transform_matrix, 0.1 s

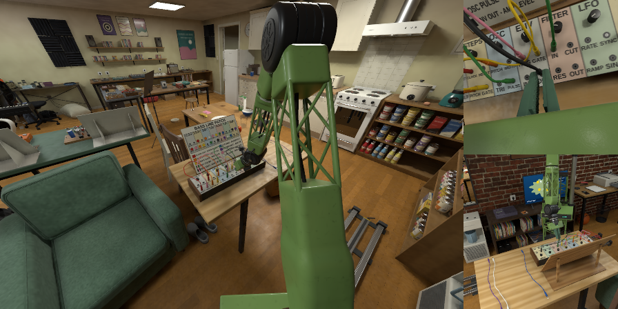R 748 137 883, 47 33 -82, 56 -83 0, 9. Base. Head -2 35. Camera 28 192 1493, 82 -3 -57, -3 -100 0
matrix: 0.677 0.564 0.473 0.748 0.460 -0.826 0.325 0.137 0.574 -0.002 -0.819 0.883; gripper: 0.009
base: 0.000 0.000 0.000
head: -0.033 0.606

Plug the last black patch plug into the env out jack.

matrix: 0.677 0.564 0.473 0.748 0.460 -0.826 0.326 0.136 0.574 -0.003 -0.819 0.880; gripper: 0.000
head: -0.035 0.606
